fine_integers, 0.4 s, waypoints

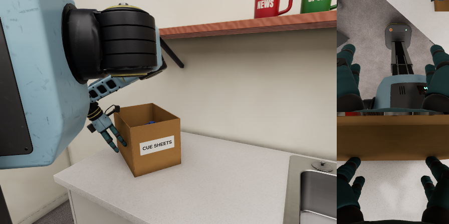R 507 -112 104, 17 -44 -88, -93 -36 0, 100, tips 18 -58 132, 19 59 131, -19 58 131, -19 -58 131. L 319 93 483, 0 0 -100, 0 -100 0, 112, tips 19 66 131, 19 -66 131, -19 -66 131, -19 66 131. Camera -282 -272 454, 95 -7 -29, -8 -100 -4
50664,-11235,10361,23156,-15901,5800,10042,1816,-5800,13170,1857,5862,13101,-1857,5795,13129,-1857,-5827,13095,31884,9318,48334,31397,33,-17,11170,1857,6610,13104,1857,-6615,13101,-1857,-6614,13101,-1857,6613,13102

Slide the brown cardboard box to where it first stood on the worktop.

53606,-15920,10394,23136,-15901,5809,9955,1854,-5830,13170,1857,5795,13113,-1857,5850,13103,-1857,-5762,13065,31898,9311,48334,31415,31,0,11170,1857,6612,13103,1857,-6614,13101,-1857,-6614,13101,-1857,6615,13100
